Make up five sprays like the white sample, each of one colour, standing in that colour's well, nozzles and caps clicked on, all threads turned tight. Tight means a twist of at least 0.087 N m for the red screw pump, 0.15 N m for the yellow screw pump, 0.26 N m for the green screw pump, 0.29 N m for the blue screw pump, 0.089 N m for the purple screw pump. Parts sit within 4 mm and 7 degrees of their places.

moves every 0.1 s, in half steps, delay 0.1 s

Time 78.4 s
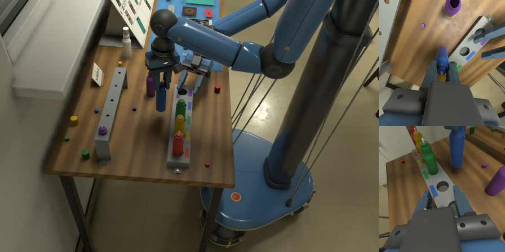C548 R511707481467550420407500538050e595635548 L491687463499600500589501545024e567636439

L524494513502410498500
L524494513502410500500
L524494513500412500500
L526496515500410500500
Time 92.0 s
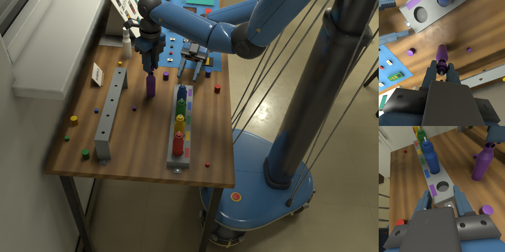C548 R511707499474550417404500529050e594636543 L479693491500600500433500426024e548630452

L502524498
L504518500
L502518500
hold
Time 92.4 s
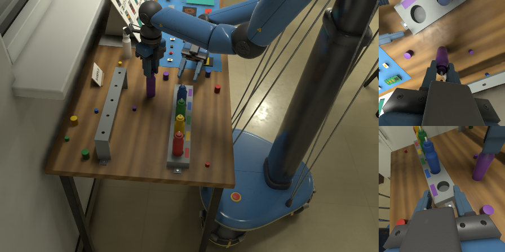C548 R511707499474550417404500529050e594636543 L479698491500600500433500426024e548630452

L500506500500500500500
L500506500500508500500
L500508500500544500500
L500508500500582500500
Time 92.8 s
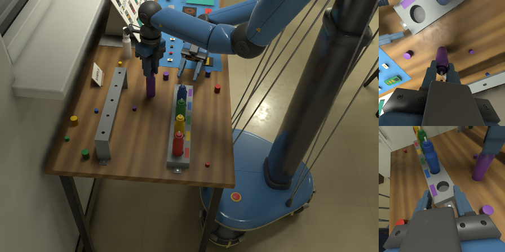C548 R511707499474550417404500529050e594636543 L479698491500600500433500426024e548630452

L500508500500598500500
L500508498500602500500
L500508498500604500500
L500508498500604500500
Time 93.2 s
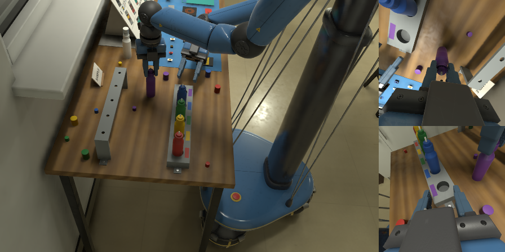C548 R511707499474550417404500529050e594636543 L479698491500600499401500487024e548630452

L500508500500602500500
L500508500500602500500
L500508500500604500500
L498508498500604500500
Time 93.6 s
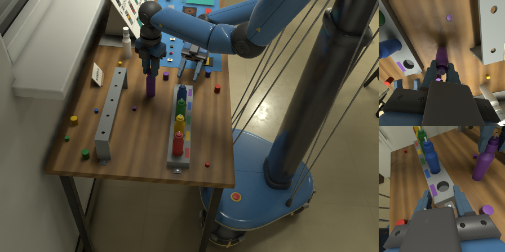C548 R511707499474550417404500529050e594636543 L479698491500600499420500560024e548630452

L498508498500602500500
L500508500500602500500
L500508500500604500500
L500508500500604500500
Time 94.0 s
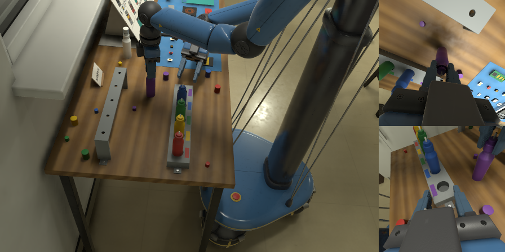C548 R511707499474550417404500529050e594636543 L479698491500600500476500597024e548630452

L500508498500604500500
L500508498500602500500
L500508500500602500500
L500508500500604500500
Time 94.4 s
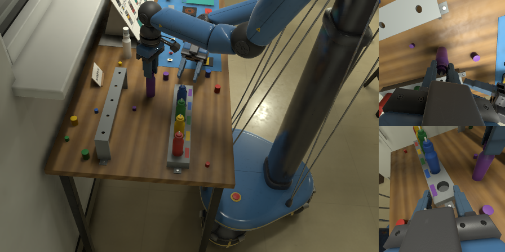C548 R511707499474550417404500529050e594636543 L479698491500600500559500581024e548630452

L500508500500604500500
L500508498500602500500
L500508500500602500500
L500508500500604500500
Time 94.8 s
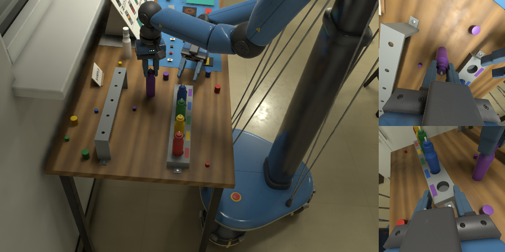C548 R511707499474550417404500529050e594636543 L479698491500600499599500516024e548630453

L500508500500604500500
L500508498502604500500
L500508498502602500500
L500508500500602500500
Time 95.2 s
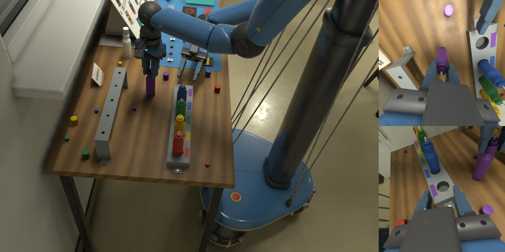C548 R511707499474550417404500529050e594636543 L479698491500600499587500450024e548630452

L500508500500604500500
L500508500500604500500
L500508500500602500500
L500508500500596500500
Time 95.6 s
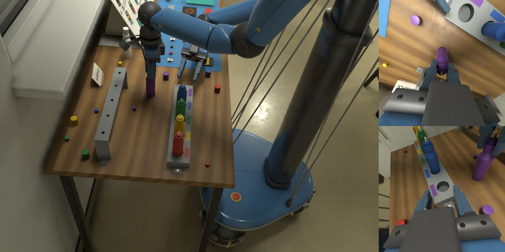C548 R511707499474550417404500529050e594636543 L479698491500600500517500401024e548630452

L500508498500560500500
L500508498500522500500
hold
hold
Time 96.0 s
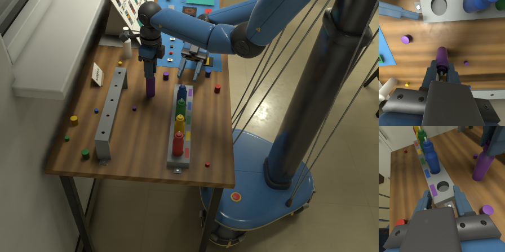C548 R511707499474550417404500529050e594636543 L479698491500600500472500404024e548630453

L502490500500480500500
L504472500500460500500
L504468500500440500500
L510476499500422500500
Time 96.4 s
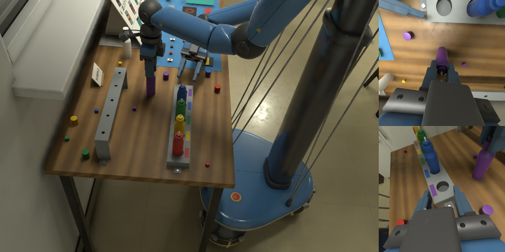C548 R511707499474550417404500529050e594636543 L479697491500600500482500402024e549631452

L516482498500416500500
L518484498500414500500
L518488498500414500500
L520490498500416500500
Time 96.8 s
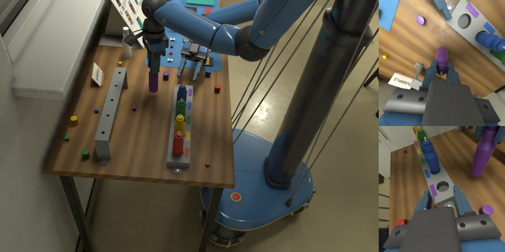C548 R511707499474550417404500529050e594636543 L482691491500600500546500411024e551632451

L522492499500416498500
L522492499500414500500
L522492497500414500500
L524492497500414500500
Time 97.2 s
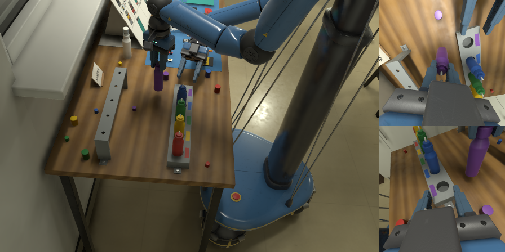C548 R511707499475550417404500529050e594636543 L487689490500600500591500458024e555633449

L522492497500414500500
L522492497500416498500
L522492497500416498500
L522494499500414500500
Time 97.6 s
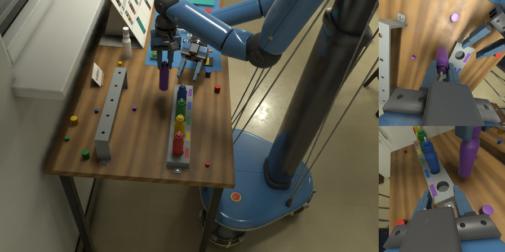C548 R511707499474550417404500529050e594636543 L492687490500600500598500522024e559634447

L522494499500414500500
L522494497500414500500
L522496497500414500500
L524496499500414500500
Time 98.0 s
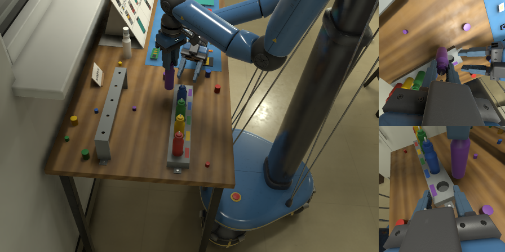C548 R511707499474550417404500529050e594636543 L496686489500600500564500577024e562635446

L522496501500416500500
L522500501500416500500
L522502501500414500500
L524504501500414500500
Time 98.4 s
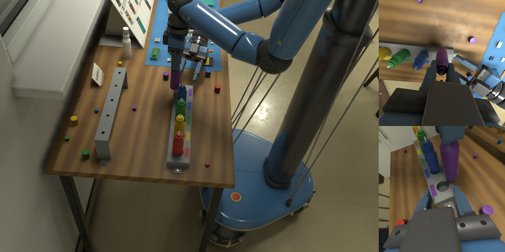C548 R511707499474550417404500529050e594636543 L501685489500600500504500600024e566636444

L525506503500416500500
L521510504500418500500
L517510504500432500500
L512508503502452500500
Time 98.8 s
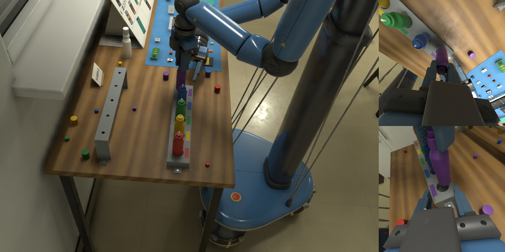C548 R511707499474550417404500529050e594636543 L506687490500600499443501582024e569636442

L506504501502474502500
L502502500
hold
hold
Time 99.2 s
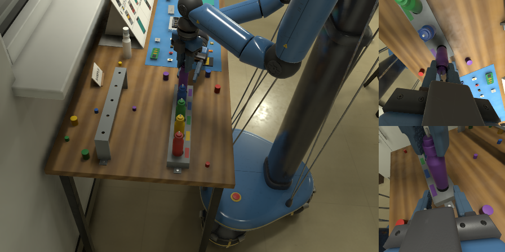C548 R511707499474550417404500529050e594636543 L508688490500600500426499567024e571636441

R496500482 L500512500
R490502467 L502524500498500498500
R489504461 L502530500
R490504463 L500528500
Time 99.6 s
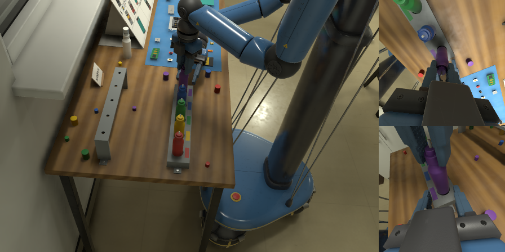C548 R510707496475550417404500530050e593636544 L508690490500600500426500567024e571636441

R490502465 L500528500
R493502471 L500526500
R496500482 L500516500
hold
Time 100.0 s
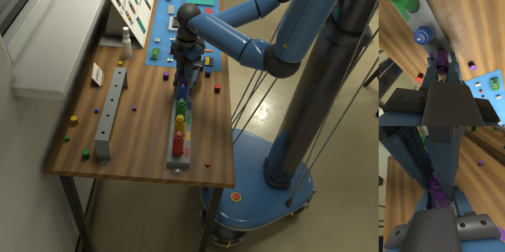C548 R508708487475550417404500529050e589636545 L508697490501600499426501567024e570636441

hold
hold
hold
R498500500500500500460 L500508500502544500500
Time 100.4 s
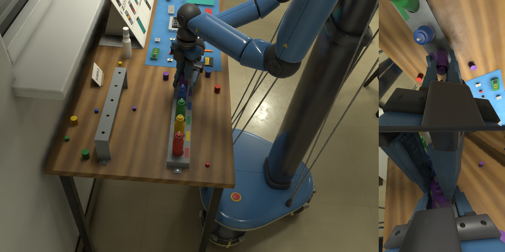C548 R508708487474550417404500529050e589636545 L508697490500600499426501567024e570636441

R498500500500500500460 L500508500502590500500
R498500500500500500460 L500508500500604500500
R500500500500500500460 L500508500500606500500
R502500500500500500490 L500508500500608500500
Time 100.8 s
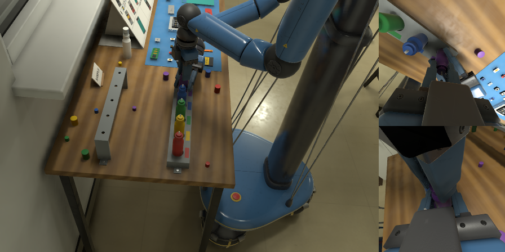C548 R507708487474550417404500530037e589636545 L508697490500600499469501595024e570636441

R502500500500498500490 L500508500500606500500
R502500500500498500490 L500508500502606500500
L500508500502606500500
L500506500500606500500
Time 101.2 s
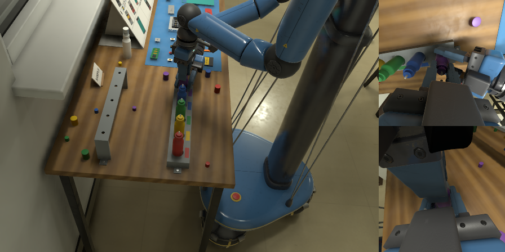C548 R507708487475550417404500529036e589636545 L508697490500600499538501592024e571636441

L498506500500608500500
L498506500500608500500
L500506500500606500500
L500506500500606500500
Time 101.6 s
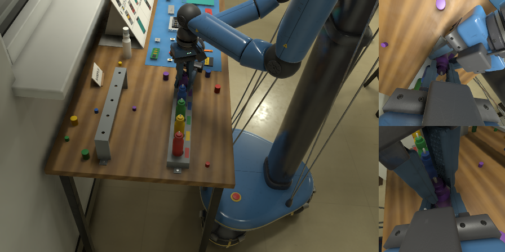C548 R507708487475550417404500529036e589636545 L508697490500600499596500526024e571636441

L500506500502606500500
L498506500502606500500
L500506500500606500500
L500506500500606500500
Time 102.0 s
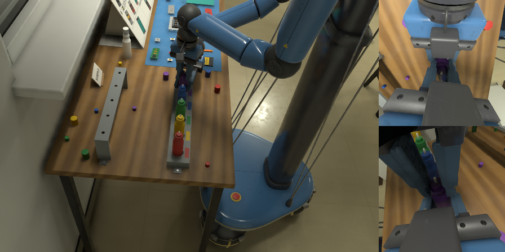C548 R507708487475550417404500529036e589636545 L508697490500600500586500449024e571636441

L500506500500608500500
L498506500500608500500
L500506500500606500500
L500506502502606500500
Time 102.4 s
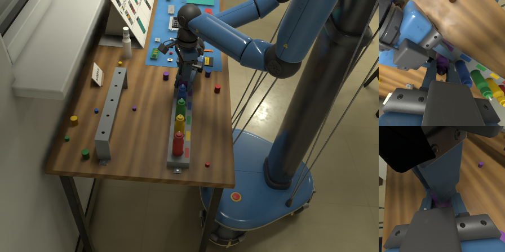C548 R507708487474550417404500530035e589636545 L508697490500600499523499403024e571636441

R500500496500498500490 L500506504502602498500
R499500494500498498490 L500506504500566498500
R501500494500498500490 L498506504502526500500
R501500494500496500490
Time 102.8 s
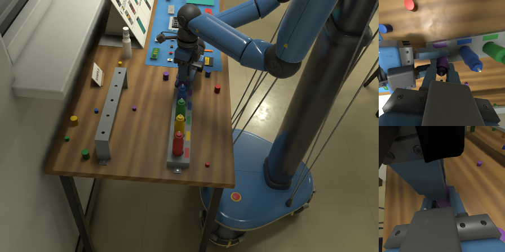C548 R507708488473550417405501531033e589636545 L508697490500600498461499408024e571636441

hold
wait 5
R501500494500494502518 L498506504502506500512
hold
R501500494500496500500
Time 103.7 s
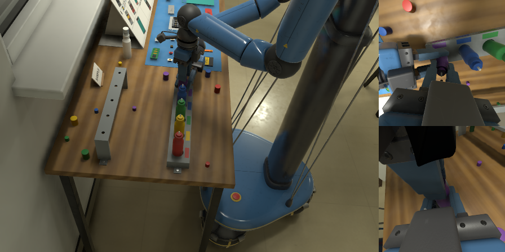C548 R507708488473550417405500531032e590636545 L508697490500600499459499409024e571636441

hold
hold
hold
R506498517 L502480500
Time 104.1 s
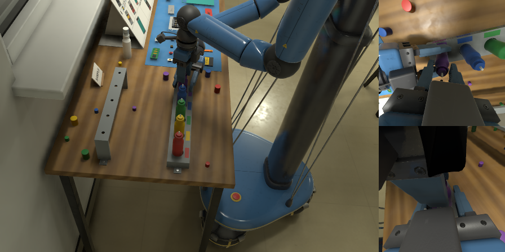C548 R507708487474550417405500530050e589636545 L508698490500600499457500410036e571636441

R516496549 L502446500
R513490563504504498500 L499436494500480498500
R502486554511512493500 L494454483497448492500
R485482540515520490500 L488472467497426488500
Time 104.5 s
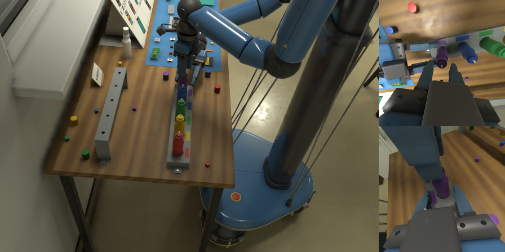C548 R509707495474551418405501531050e593636544 L508689490501600500462500407036e571636441

R467472532517526490500 L480482452499418488500
R455464529517528490500 L474486437501416488500
R450460524517528490500 L471488427503416488500
R450460520517528490500 L469490423505418487500
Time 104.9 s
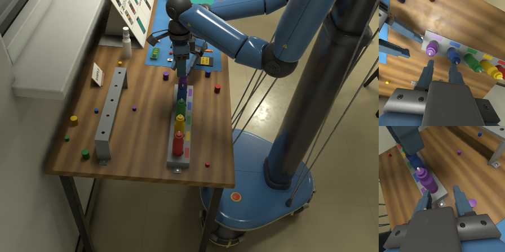C548 R504701504465562430412503547050e598635544 L504684480510600502522500402036e568636441

R450460518517528490500 L467492421507418489500
R450460518517530490500 L465492422509416491500
R450462516515530490500 L463492424511418491500
R451462516515528488500 L461492424511418493500
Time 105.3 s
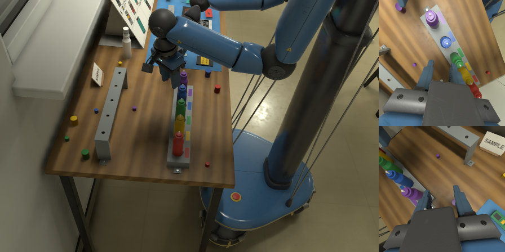C548 R494693507458572445423503563050e596635545 L498683464513598514571500429036e567636438

R451460516513528488500 L461490424511418495500
R451458516513530488500 L461490422512418499500
R451460516513530486500 L459492422512418501500
R457464513511526487500 L459492420512418503500
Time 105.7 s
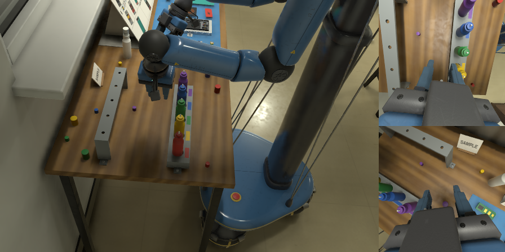C548 R483685511454581463439501579050e587636545 L489681448505595530599500485036e565636435

R467470510509520489500 L456490417513418505500
R479480507505514491500 L456490415513416507500
R490492503 L456490415511416509500
L463492424507426509500
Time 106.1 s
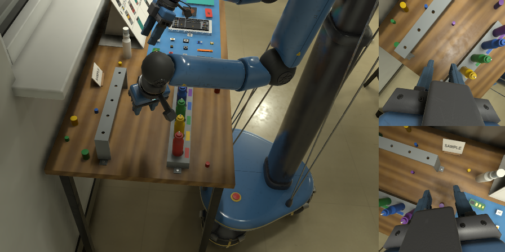C548 R474677514457588478455500589050e577636543 L477678427478591535584500554036e565636432

L471492437505442507500
L479494460503462506500
L490498483
R500500500
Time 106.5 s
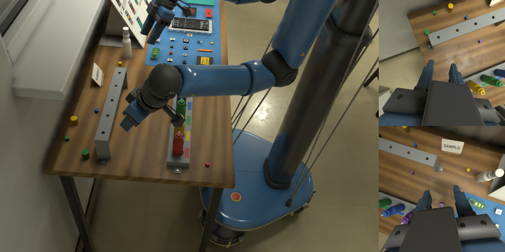C548 R474677514457588478455500589050e576636543 L471677413459588525552500585036e566636431

hold
hold
hold
hold
L500498502
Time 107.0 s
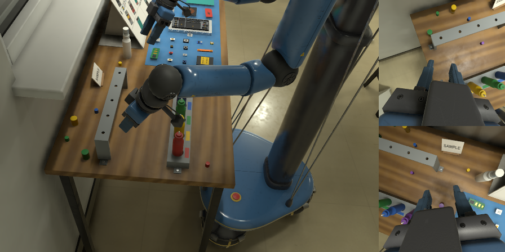C548 R474677514457588478455500589050e576636543 L470677413459588524551500586036e567636431

hold
hold
hold
L502500500500498500500 B503499500
B510499500
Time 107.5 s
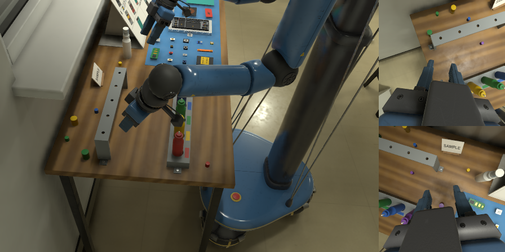C548 R474677514457588478455500589050e576636543 L470677413459588524551500586036e567636432

B516499500
B519500499
B516500500
hold
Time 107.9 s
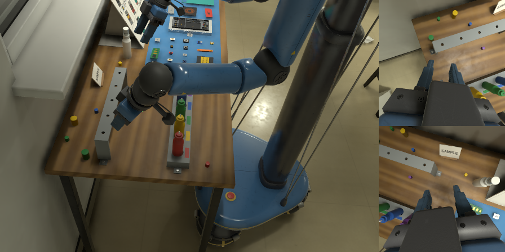C548 R467677515457588478455500590050e571636544 L463677414459588524551500586036e561636432

hold
hold
hold
hold
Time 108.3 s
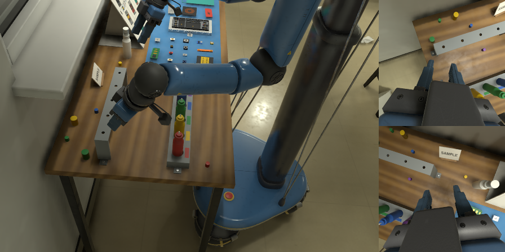C548 R466677515457588478455500589050e568636544 L463677414458588524551500586036e559636432

hold
hold
L498500500
hold
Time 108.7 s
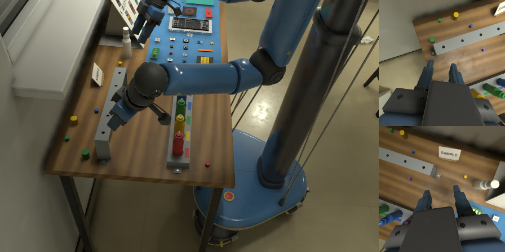C548 R465677515457588478455500589050e569636544 L462677414459588524551500586036e559636432

hold
hold
R498510500e500510500 L500510500e500510500
R498528500e500526500 L498528500e500526500
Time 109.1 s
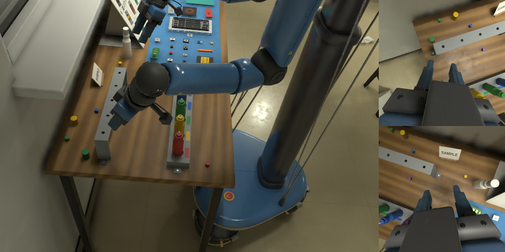C548 R466677515457588478455500589050e569636544 L463677414458588524551500586036e559636432

R498542500e500538500 L498542500e500538500
R500548500e502542500 L500548500e500542500
R502548500e502542500 L500548500e500542500
R502542500e500540500 L502542500e500540500
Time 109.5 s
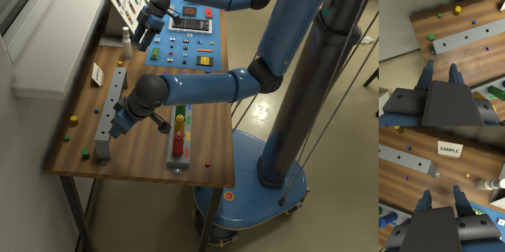C548 R466686515457588478455500589050e569644544 L463685414459588524551500586036e559643432

R500536500e500540500 L500538500e500540500
R500528500e498540500 L500528500e498540500
Re498526500 L500512500e498526500
hold
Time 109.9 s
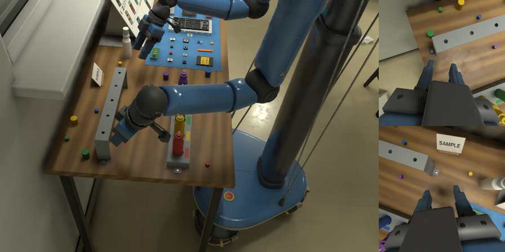C548 R466694515457588478455500589050e569653544 L463694414459588524551500586036e559652432

hold
hold
hold
R476518517500530500476 L479498525500492498490
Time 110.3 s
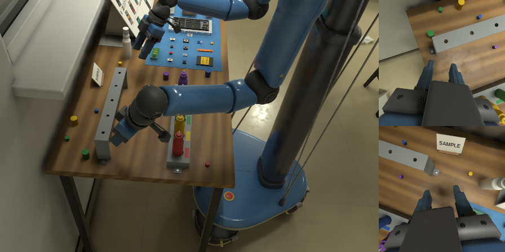C548 R466694515457588478455500589050e569654544 L463694414459588524551500586036e559653432

R454534534500562502500 L457496549499484494500
R443540543500578502500 L445496565499482492500
R441544549500584502500 L442498571499480490500
R439544549500586502500 L440498571499478490500
